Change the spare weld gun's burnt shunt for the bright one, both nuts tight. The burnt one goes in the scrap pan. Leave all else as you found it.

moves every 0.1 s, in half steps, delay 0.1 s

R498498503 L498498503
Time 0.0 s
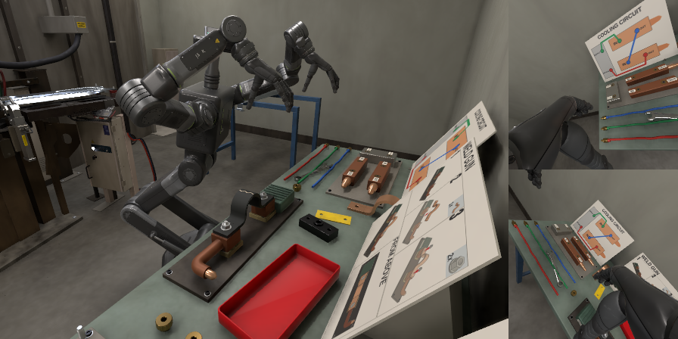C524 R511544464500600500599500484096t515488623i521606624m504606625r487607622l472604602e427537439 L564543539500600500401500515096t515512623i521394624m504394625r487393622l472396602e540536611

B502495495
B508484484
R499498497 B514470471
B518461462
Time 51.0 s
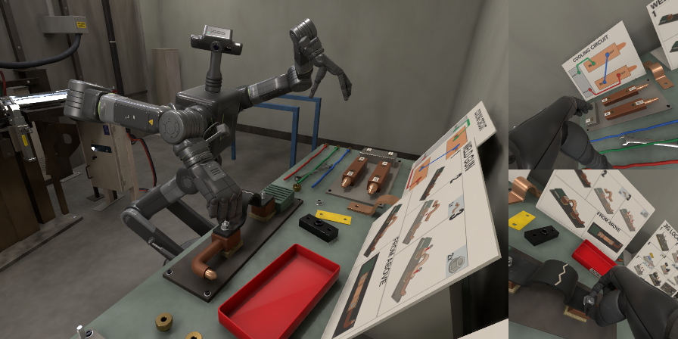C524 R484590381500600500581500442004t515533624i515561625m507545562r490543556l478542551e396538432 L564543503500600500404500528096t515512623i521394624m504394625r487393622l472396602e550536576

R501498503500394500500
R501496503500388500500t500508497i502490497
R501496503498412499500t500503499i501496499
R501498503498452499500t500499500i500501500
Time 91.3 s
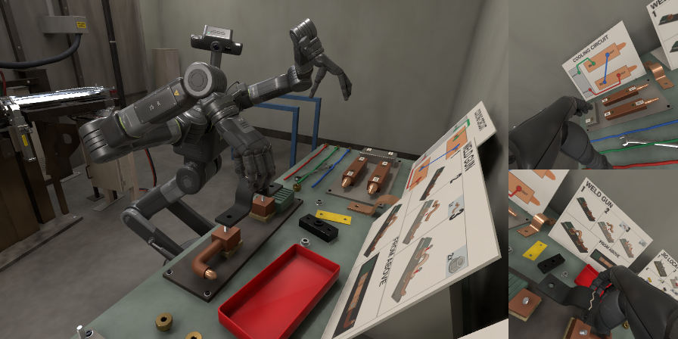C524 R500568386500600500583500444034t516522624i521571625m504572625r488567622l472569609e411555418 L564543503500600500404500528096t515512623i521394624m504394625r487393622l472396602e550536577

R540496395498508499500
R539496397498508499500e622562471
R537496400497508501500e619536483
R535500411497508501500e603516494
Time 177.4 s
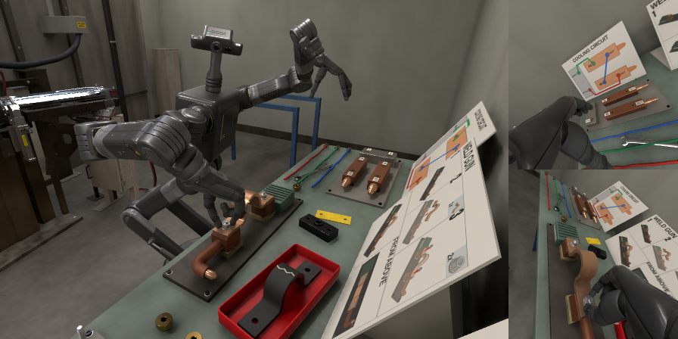C524 R484590381501600500596499528005t515532625i516562625m506543574r490540566l479539559e405556421 L564543503500600500404500528096t515512623i521394624m504394625r487393622l472396602e550537576

Rt501511497i502489497l501500497
Rm500500497r500500497
R499496502500504500500t501511497m500500497r500500497l501500497
R499496502499540502500m500500497
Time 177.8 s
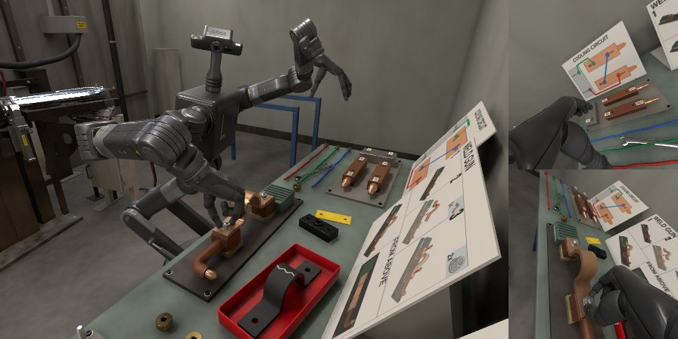C524 R484590381500600500596500528004t515533624i516560625m506544570r491540562l479539556e405556421 L564543503500600500404500528096t515512623i521394624m504394625r487393622l472396602e550537576

R498498503499584502500m500500497r500500497l500500498
R498496503500608500500m500500497r499500497l500500498e441452548
R496496502499606497500
R497498501498598499500m500500497r500501498l500501498
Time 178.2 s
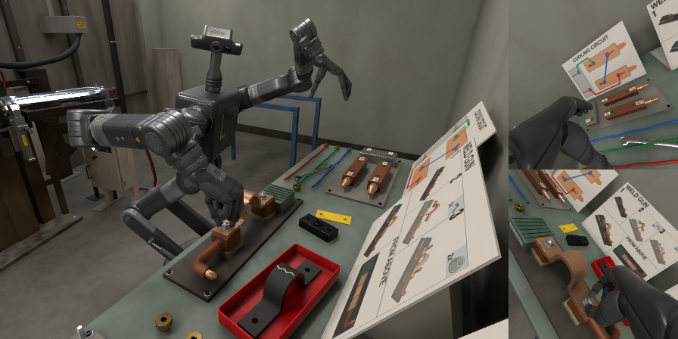C524 R484590381499600500597501476004t514533624i516560625m507544567r490540559l479539553e397551427 L564543503500600500404500528096t515512623i521394624m504394625r487393622l472396602e550537576

R499498502498596499500
R499498502500596500500
R499498502500598500500t503510497m500501498r499501499l500501499e528454501
R499498502500602500500e541478481
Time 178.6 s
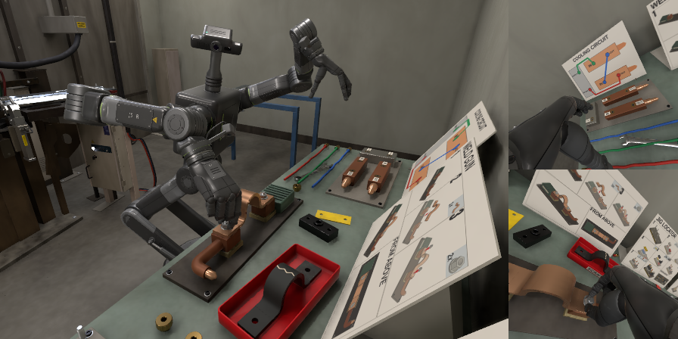C524 R484590381500600500564500423003t514534624i516561625m507544564r491541557l479540552e396538432 L564543503500600500404500528096t515512623i521394624m504394625r487393622l472396602e550537576

R499498502500608500500
R499496502500614500500r500502499l500501500
R499498502500618500500
R501498503498616499500
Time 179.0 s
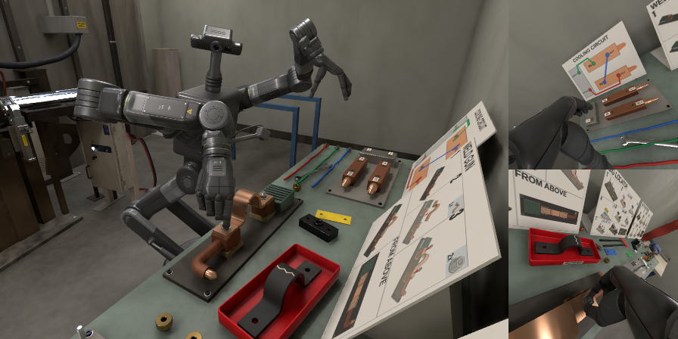C524 R484590381500600501496500400004t515533624i516560625m507545563r490542556l478541551e406534427 L564543503500600500404500528096t515512623i521394624m504394625r487393622l472396602e550537576

R499498502500612500500e592538447
R496498502500606500500e590508467
R496498502502600501500e589456495
R498498503502602501500e599412520
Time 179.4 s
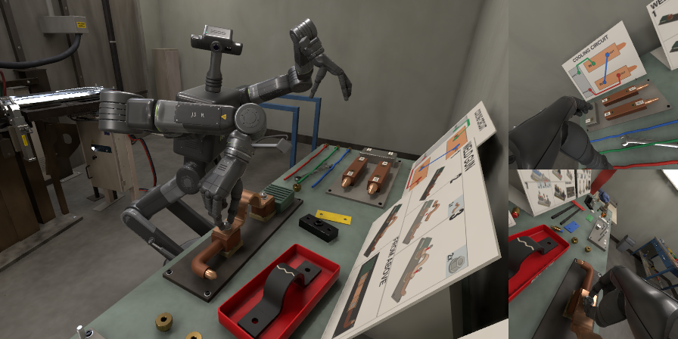C524 R484590381500600500430500428005t514532624i516559625m507545563r490543556l478542551e423539417 L564543502500600500404500528096t515512623i521394624m504394625r487393622l472396602e550537576

R498496503502610501500i500492498e615400535
R501496503500594500500t501506499i500496499e602424534
R501496503498556499500t499500500i501500500e563458523
R499496502499520497500t500499500i501501500
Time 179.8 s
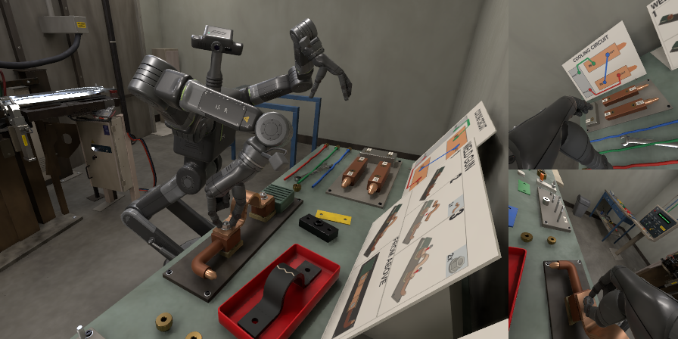C524 R484590381499600500401499487005t514532625i516560626m507545562r490543556l478542551e445521423 L564543503500600500404500528096t515512623i521394624m504394625r487393622l472396602e550537576

Rt500498500i500501500
Rt501498500i500502500
Rt501497500i500503500
R501498503500472500500e492484509
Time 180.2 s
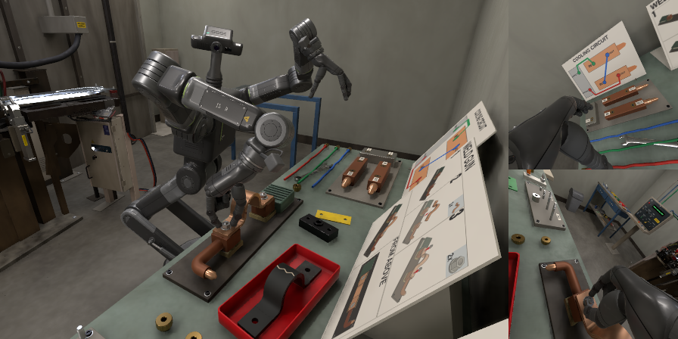C524 R484590381500600500401500488009t514529625i517562626m507545562r490543556l478542551e445521423 L564543503500600500404500528096t515512623i521394624m504394625r487393622l472396602e550537576

R499498502500428500500i499503500m500499505r500498503l501498502
R498496503500390500500m500499506r500498506l501497503e424482518
R497496505501378498500m500501507r500498506l500498505
R498496503500378500500i499501500m500498504r500500502
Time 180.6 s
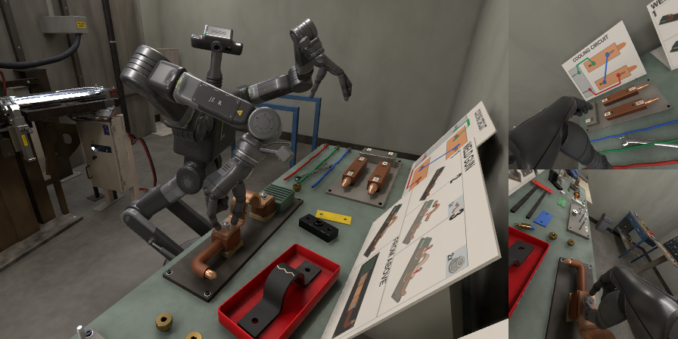C524 R484590381500600500419500441012t515527625i516566626m507544568r490541560l479539554e438518426 L564543503500600500404500528096t515512623i521394624m504394625r487393622l472396602e550537576

R499496502500378500500m500499504r500500502l500500502
R501498503500376500500m500499503r500499503l501500502
R500498504500378500500
R500496504498384499500m499501502r500500502l501500502
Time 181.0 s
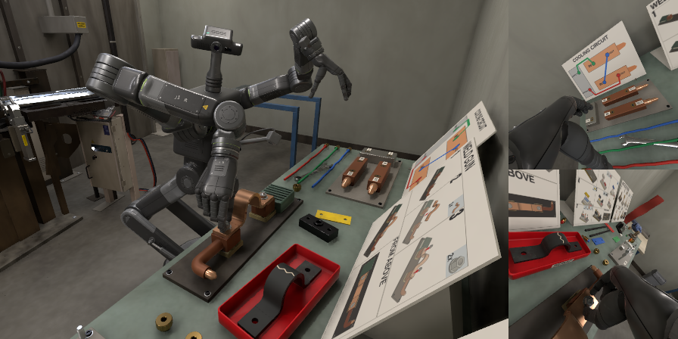C524 R484590381500600501488501401012t515527625i515566626m507543572r490540564l479539557e416522429 L564543503500600500404500528096t515512623i521394624m504394625r487393622l472396602e550537576

R498496503498392499500r500500502
R499496502498400499500m500501501l500500501
R497496501498404499500l500500501
R498496499498406499500e462582485
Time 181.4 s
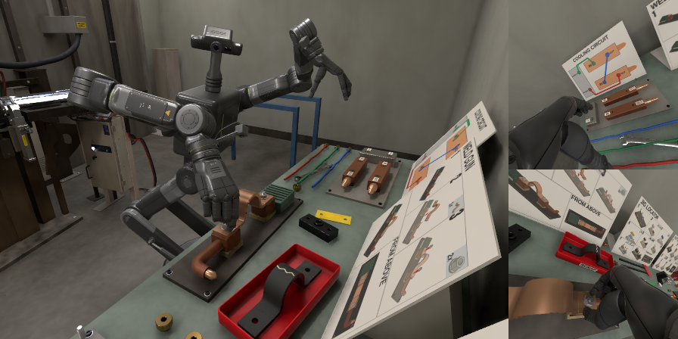C524 R484590382500600500556500417012t515527625i515566626m506543574r490540566l479539559e400529434 L564543503500600500404500528096t515512623i521394624m504394625r487393622l472396602e550537576

R499498502500406500500e476602471
R501498503500404500500
R501498503499400502500t500503500i500497500
R499496502499394502500t500506500i500494500
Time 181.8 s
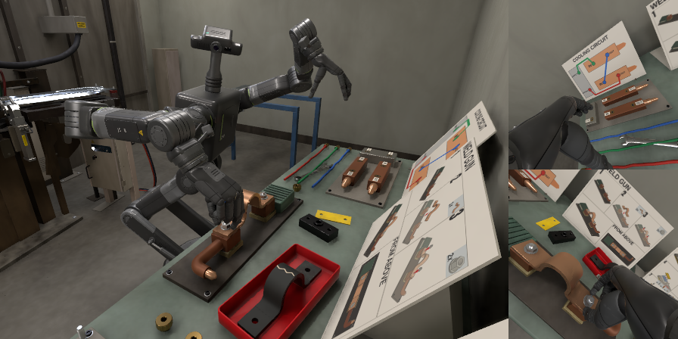C524 R484590381500600500594500467012t515527625i515566626m507544574r490540566l479539560e395546430 L564543502500600500404500528096t515512623i521394624m504394625r487393622l472396602e550537576

R501496503500388500500
R501496503500418500500t500505500
R501498503498460499500t500505500i500500499
Rt500505499i501495499r500501499
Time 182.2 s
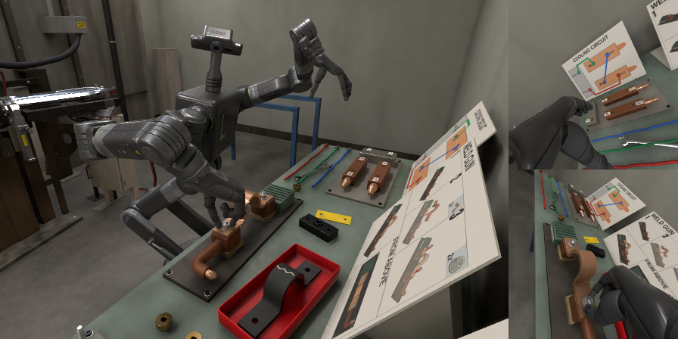C524 R484590381500600500596500527006t515532625i515562626m507544574r490540566l479539560e404556421 L564543502500600500404500528096t515512623i521394624m504394625r487393622l472396602e550537576

Rt500508497i501490497m500500498r500500498l500501498
Rt501511496i502487496m500500497r500500497l501500497
R499498502t501511496m500500497r500500497l501500497
Rt501512496m500500497r500500497l501500497
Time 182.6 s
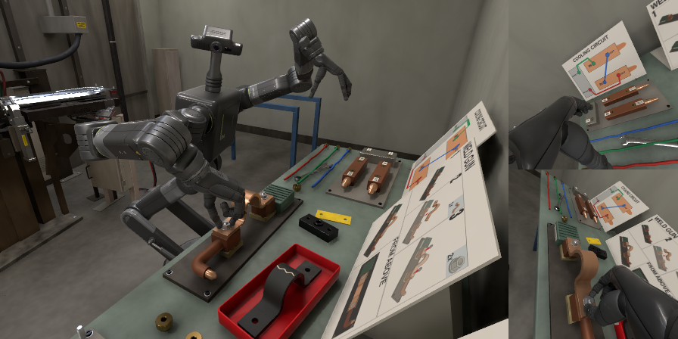C524 R484590381500600500596500529004t515533625i516560625m507544572r490540564l479539557e405556421 L564543503500600500404500528096t515512623i521394624m504394625r487393622l472396602e550537576

R497496501500522500500m500500497r500500497
R497498501500564500500m500500497r500500497l500500498
R498498503500598500500m500500497r500500497l500500498
R498496503500608500500e452446546
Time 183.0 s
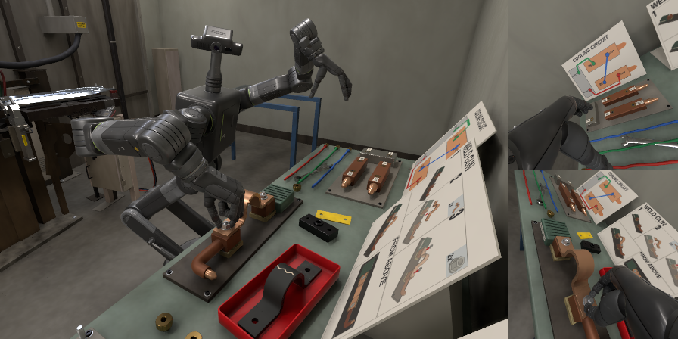C524 R484590381500600500600500504004t515533624i516560625m507544568r490540560l479539554e402554423 L564543503500600500404500528096t515512623i521394624m504394625r487393622l472396602e550537576

R499496502500604500500m500500497r500501497l500501498
R499498502498598499500
R499498502498596499500m500500497
R499496502500596500500r499501499l500501499e521438511
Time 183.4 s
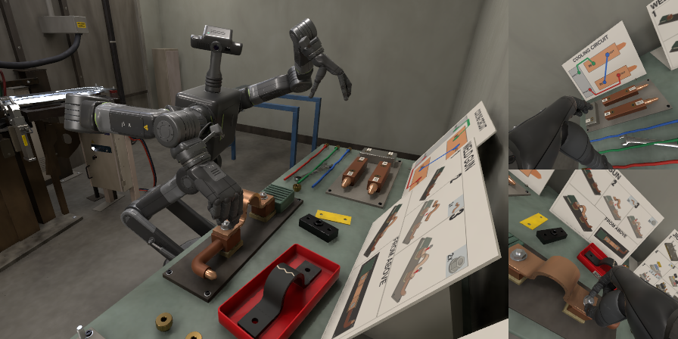C524 R484590381500600500580500440004t514533624i516560625m507544565r491541557l479540552e395543431 L564543503500600500404500528096t515512623i521394624m504394625r487393622l472396602e550537576

R499498502500600500500
R499498502500604500500
R499496502499610502500t503511497m500501499r500502499l500501499
R499496502500618500500
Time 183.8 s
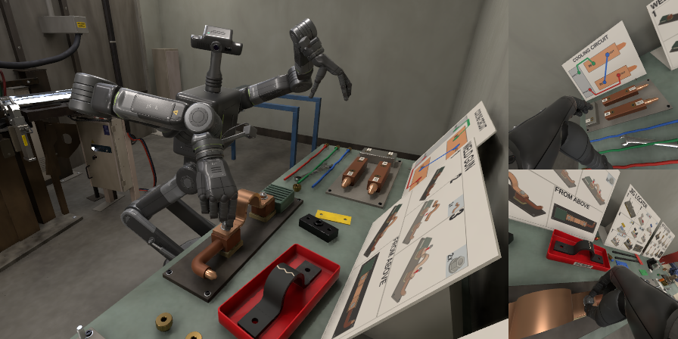C524 R484590381500600500525500403004t514533624i516560625m507544563r490541557l478541551e401532431 L564543503500600500404500528096t515512623i521394624m504394625r487393622l472396602e550537576

R499498502498622499500
R499498502498624499500
R498498503500622500500e604508459
R496498502502624501500e608470486
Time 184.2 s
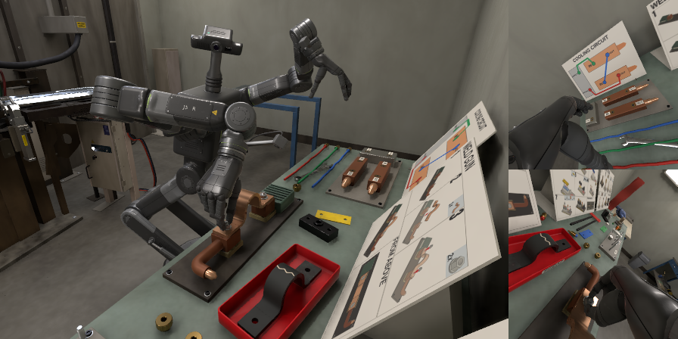C524 R484590381500600500448500415005t515533624i516560625m507545563r490543556l478542550e418532422 L564543503500600500404500528096t515512623i521394624m504394625r487393622l472396602e550537576

R496498502502624501500e621428515
R498498503502620501500t502510497i501492498e628416534
R501496503500584500500t500505499i500497499e597440530
R501496503499542497500t500501500i500501500e552472519
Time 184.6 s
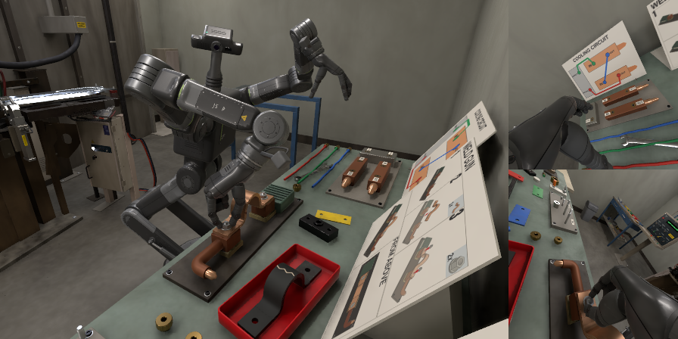C524 R484590381499600500402499478005t515532625i516559625m507545563r490543556l478542550e441522422 L564543503500600500404500528096t515512623i521394624m504394625r487393622l472396602e550537576

R499496502499512497500t500499500i500501500
Rt501498500i500501500
Rt501497500i500502500
R498498503500496500500t501496500i500504500
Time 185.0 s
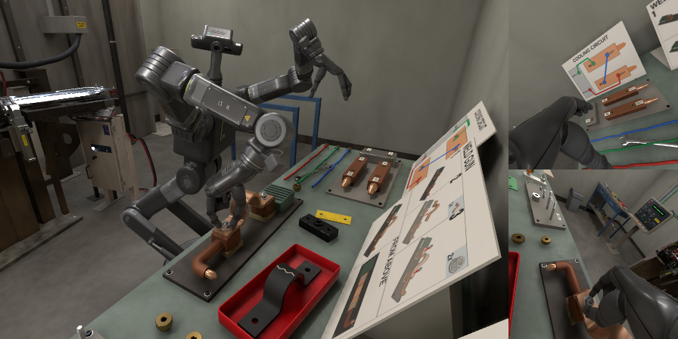C524 R484590381500600500401500488008t515530625i516562625m507545563r490543556l478542550e447518425 L564543503500600500404500528096t515512623i521394624m504394625r487393622l472396602e550537576

R498498503500460500500t500497500i500503500m500500501
R498498503500416500500m500500502r500499502l500499501
R498496503501384498500m500499506r500497503l501498505e413490514
R498496503500376500500m500500502r500497503
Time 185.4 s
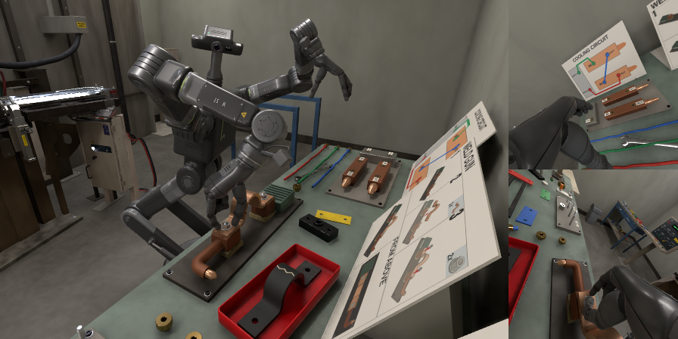C524 R484590381500600500411500455013t515527625i516565625m507545564r490542557l478541551e442517426 L564543503500600500404500528096t515512623i521394624m504394625r487393622l472396602e550537576

R499496502500376500500i500501500m500500502r500498503
R501498503500376500500i499501500m499500502r500501504l500499504e386518520
R501498503500376500500r500500505
R498496503498378499500m500498505r500501503
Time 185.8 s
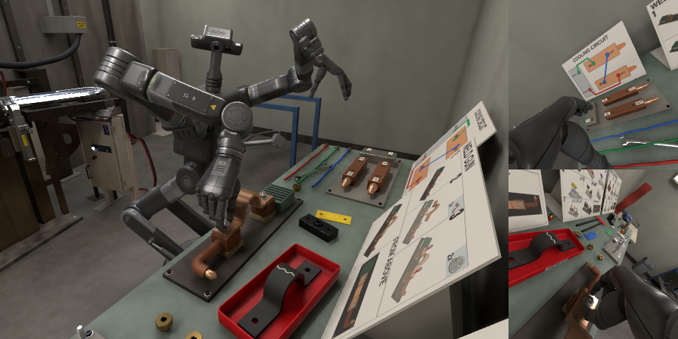C524 R484590381500600501474501403013t515527625i515566625m506544568r490540562l478539557e421519429 L564543503500600500404500528096t515512623i521394624m504394625r487393622l472396602e550537576

R498496503498388499500r500500502l501500501
R498496503498398499500m500499504r500500502l501500501
R499496502500404500500
R500496500500408500500m500501502e451568495
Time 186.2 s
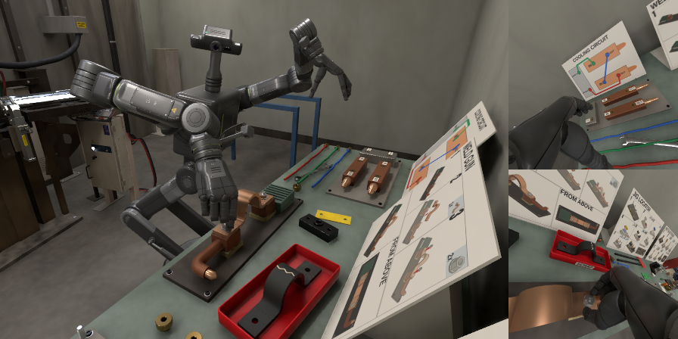C524 R484590382500600500546500411012t515527625i515566625m506542573r490540565l479539559e403526434 L564543503500600500404500528096t515512623i521394624m504394625r487393622l472396602e550537576

R500498500498408499500m500501501e458606476
R499498502498404499500e476626463
R499498502500400500500
R501496503499394502500t500505500i500496500
